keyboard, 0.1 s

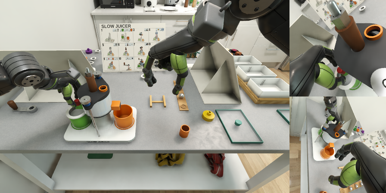R 46 209 280, 1 100 0, -82 1 58, 50, tips 15 14 125, 24 79 126, 7 80 125, -10 40 66, -22 39 60. L -262 370 400, 3 100 0, 0 0 -100, 34, tips 15 -22 125, 24 -71 125, 6 -71 125, -10 -41 62, -22 -40 54. Base. Head 0 41. Camera 1337, 0 66 75, 100 0 0

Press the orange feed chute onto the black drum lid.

L> x1 thumb 0 -1 0 ring 0 0 2
